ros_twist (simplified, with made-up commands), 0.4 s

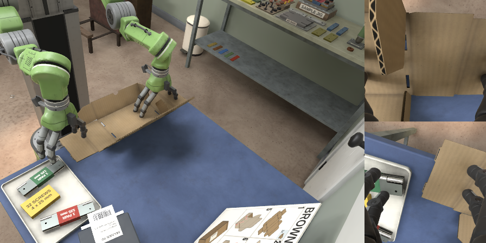R 500 -255 44, 5 -7 -100, -32 94 -9, 112, tips 18 -65 147, 18 63 148, -18 62 148, -18 -62 148. L 504 117 7, 1 0 -100, 2 100 0, 126, tips 19 87 138, 18 -88 138, -18 -88 138, -18 87 138. Base. Camera 1033 -434 700, -41 58 -71, 71 69 16

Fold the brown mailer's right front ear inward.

right_twist: {linear: {x: -0.059, y: -0.001, z: -0.004}, angular: {x: -0.02, y: 0.04, z: 0.44}}
right_gripper: {position: 0.120}
right_thumb: {thumb_x: 0.000, thumb_y: -0.007, thumb_z: -0.002}
right_index: {index_x: 0.000, index_y: 0.015, index_z: -0.006}
right_middle: {middle_x: 0.000, middle_y: 0.017, middle_z: -0.005}
right_ring: {ring_x: 0.000, ring_y: -0.014, ring_z: -0.005}
left_twist: {linear: {x: -0.006, y: -0.001, z: -0.020}, angular: {x: 0.00, y: 0.00, z: 0.01}}
left_gripper: {position: 0.126}
left_thumb: {thumb_x: 0.000, thumb_y: 0.000, thumb_z: 0.000}
left_index: {index_x: 0.000, index_y: 0.000, index_z: 0.000}
left_middle: {middle_x: 0.000, middle_y: 0.000, middle_z: 0.000}
left_ring: {ring_x: 0.000, ring_y: 0.000, ring_z: 0.002}
cmd_vel: {linear: {x: 0.000, y: 0.000}, angular: {z: 0.000}}
